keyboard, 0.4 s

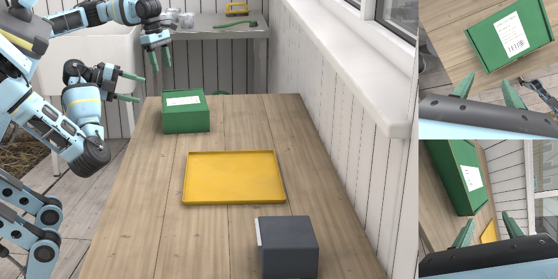R -243 514 1613, 95 31 9, 31 -95 2, 60. L -186 498 1840, 17 98 -11, -57 1 -82, 60. Base. Camera 669, -1 40 92, 100 3 0

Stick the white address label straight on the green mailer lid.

R> r1 w1
